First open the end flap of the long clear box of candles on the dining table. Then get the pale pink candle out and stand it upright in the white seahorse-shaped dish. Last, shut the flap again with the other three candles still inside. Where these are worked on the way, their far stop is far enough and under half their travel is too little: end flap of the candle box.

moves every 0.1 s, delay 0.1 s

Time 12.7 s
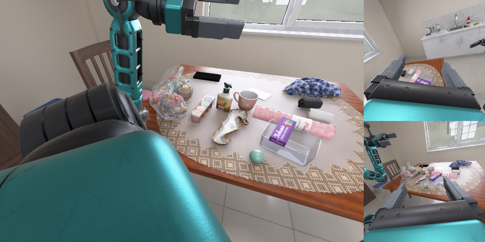C539 R583545248490507599599498510094e556598158 L527507338599507489487544411094e463576338

hold
L500504502499499501500
L499509505497496502497
L498518509495492504500
L498527513493489507495
L498531516492488508500
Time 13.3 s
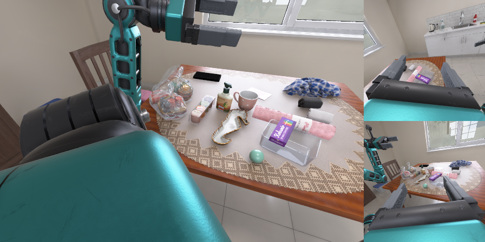C539 R583545248490507599599498510094e556598158 L527513341599511497493538408089e462579336

L497532516492487508500
L496533516491487508500
L496533516491487508495
L497533516492487508500
L497532516492487508500
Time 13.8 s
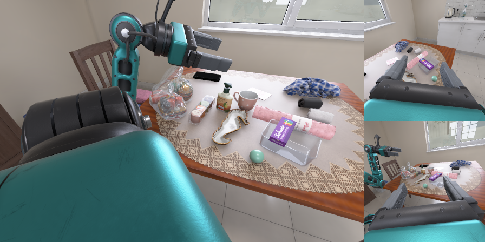C539 R583545248490507599599498510094e556598158 L525531350595527518512522403084e457586327

L496533516491487508500
L495533516491487508496
L495533515491487508500
L496533515491487508500
L495533515492487508500
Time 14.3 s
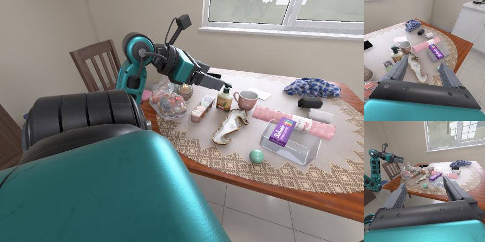C539 R583545248490507599599498510094e556598158 L523548358584543532531510406080e453590319

L495532515492487508496
L495532514491487508500
L495533514491486508500
L494533514491486508500
L494533514491487508495
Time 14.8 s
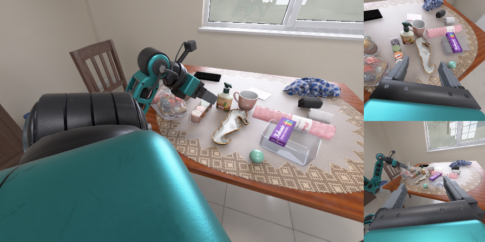C539 R583545248490507599599498510094e556598158 L520568367564563544556501417076e449591315

L495533514492487508500e502501500
L495532513492487508500
L494532513491487508500
L494532513491487508496e494492508
L494532513492487508500e491488511
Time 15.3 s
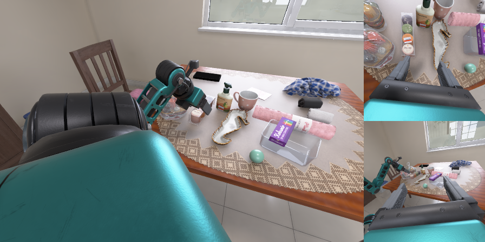C539 R583545248490507599599498510094e556598158 L517586375542579545575498434067e450591315

L494531512492487508500e491486514
L495526510493489506500e495488513
L496519507495493504500e496490510
L498510504497496503500e497493507
L499503501e499496504
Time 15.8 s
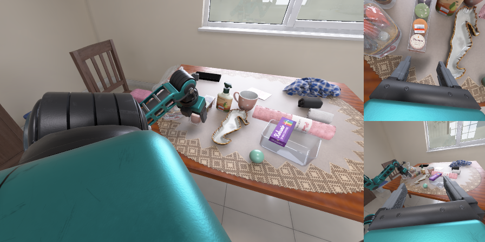C539 R583545248490507599599498510094e556598158 L514600380524588541586500449067e446585321

hold
L500500500
L500500500500500500497
L500502501498500500500
L498506504496500502500
L496513507493500504500
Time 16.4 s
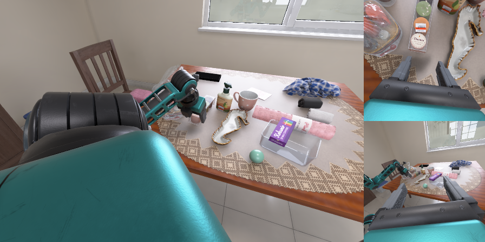C539 R583545248490507599599498510094e556598158 L514601380523589540587500450064e446584323

L495519510490500506495e505490515
L494521511488500507500e506486519
L494520511488500507500
L497517509490500506500
L500514506493500504500
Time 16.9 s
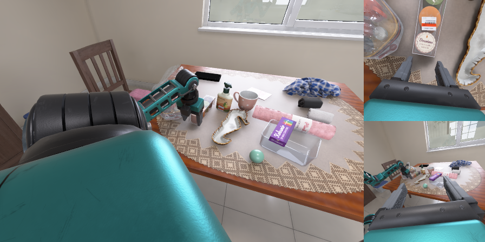C539 R583545248490507599599498510094e556598158 L512611385513597522587500450059e449579330

L501511504495500503500
L501509503496500502497
L501506502497500501500
L501502501499500501500
L500500500
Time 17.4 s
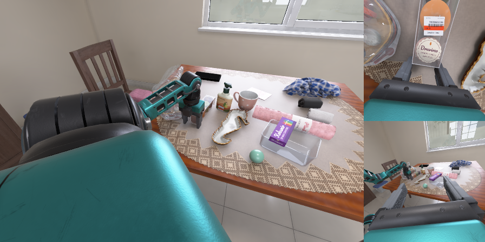C539 R583545248490507599599498510094e556598158 L512616388507599512587500450056e453577334

hold
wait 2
L500500501
L501501502500500500497
hold
hold
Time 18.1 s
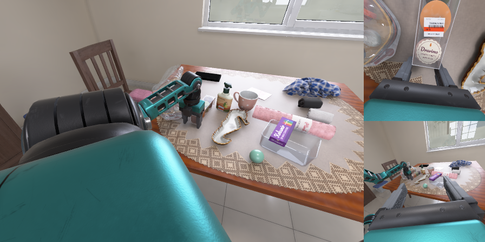C539 R583545248490507599599498510094e556598158 L512617388507599512587500450056e454577334

L500499500500500500497
hold
L500500500500500500497
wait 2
L500500500500500500496
L500499499497500501509
L499499499494500503500
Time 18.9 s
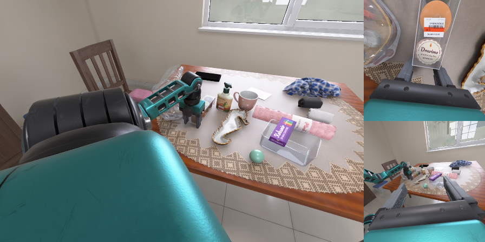C539 R583545248490507599599498510094e556598158 L512617388507599512587500450050e454577334

L499499499492500505500e508489512
L499499498491500506500e508484515
L498498498490500506500e508482515
L498498497489500506500e509483514
L498498496489500506500e511485513
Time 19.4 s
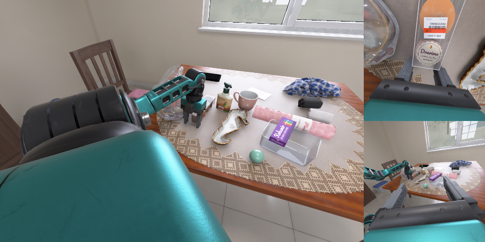C539 R583545248490507599599498510094e556598158 L512616387498600497587500450050e458570341

L498498496489500506500e514487511
L498497496489500506500e516488510
L498497497490500506500e516490508
L498498498491500505500
L499498498493500504500e513495505
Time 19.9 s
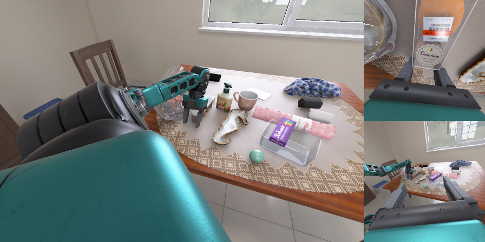C539 R583546248490507599599498510094e556598158 L511615385487596476587500450050e465564347

hold
hold
L499500500
hold
hold
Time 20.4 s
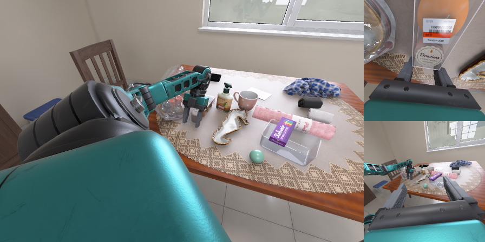C539 R583545248490507599599498510094e556598158 L510614385483594470587500450050e469562348

L500500500500500500510
L500500500500500500508
hold
hold
L500500500501501500500
L500501501506500497500e485494500
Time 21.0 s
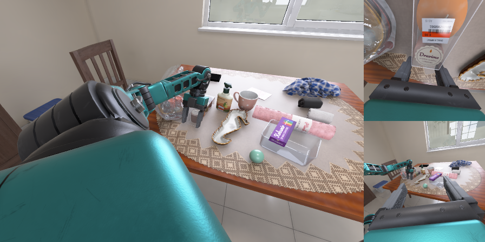C539 R583545248490507599599498510094e556598158 L510614385483594470587500450058e468562348

L500501501511500494500
L500501500514500492500e465485498
L501501500514500491500
L501500500514500491500
L501500501514500491500e472486494
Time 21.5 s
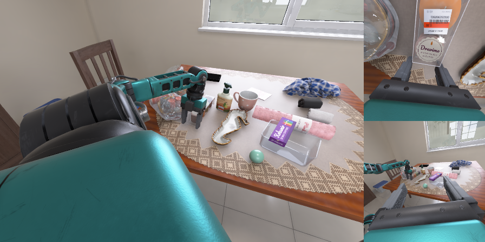C539 R583546248490507599599498510094e556598158 L510615385494599490587501450058e454556347

L501500501514500491500
L501501500515500491500
L501501501515500492500
L500501502514499492500
L501501502514499492500
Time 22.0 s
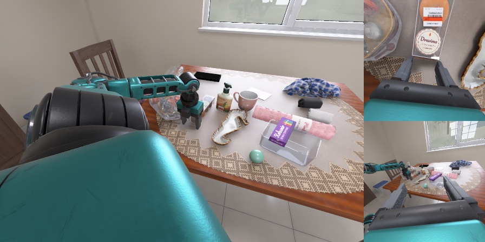C539 R583545248490507599599498510094e556598158 L511615386511598518587500450058e440553341

L501501502515500492500
L501500503515500492500
L501500504515500491500
L502500504515500491500
L502501503514500492500
